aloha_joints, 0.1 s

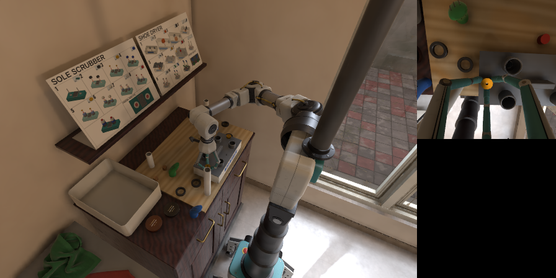R joints 67 44 -78 116 -108 95 8, 392 -117 92, 1 -4 -100, -48 -88 3, 22, tips 0 -17 198, 16 10 199, -14 9 199. Torso joints 495. Base. Camera 44 551 1019, 33 -64 -69, -89 -46 0
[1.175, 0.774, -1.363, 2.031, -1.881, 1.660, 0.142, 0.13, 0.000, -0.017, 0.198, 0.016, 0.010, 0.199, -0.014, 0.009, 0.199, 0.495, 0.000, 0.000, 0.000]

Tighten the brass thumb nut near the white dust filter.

[1.131, 0.766, -1.307, 2.037, -1.907, 1.697, 0.686, 0.04, 0.000, 0.002, 0.191, -0.011, -0.005, 0.187, 0.010, -0.008, 0.188, 0.495, 0.000, 0.000, 0.000]
